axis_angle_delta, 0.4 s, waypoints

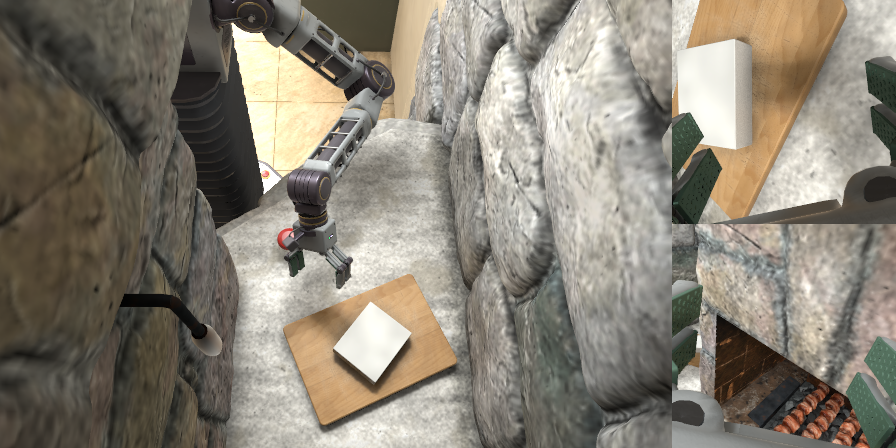R 302 -280 706, 82 57 -11, 56 -82 -8, 112. L 598 411 137, 58 10 -81, -35 -86 -37, 112. Camera 993 412 1245, -43 3 -90, 1 100 3

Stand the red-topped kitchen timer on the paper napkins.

right position: 0.0 0.0 0.0; rotation: 0.10 -0.87 -0.49 0.1
left position: -14.2 -7.2 -3.0; rotation: -0.75 0.24 0.62 27.4
